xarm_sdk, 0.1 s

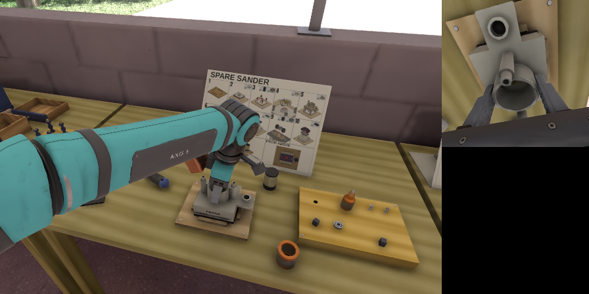R 583 -116 921, -3 17 -99, -99 -17 0, 59. Camera 138 -315 1434, 73 32 -60, 41 -91 1
arm.set_servo_cartesian([583.3, -116.1, 920.9, 180.0, 9.8, -80.5])
arm.set_gripper_position(458)

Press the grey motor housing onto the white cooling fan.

arm.set_servo_cartesian([584.3, -116.3, 920.2, 180.0, 9.8, -80.5])
arm.set_gripper_position(381)
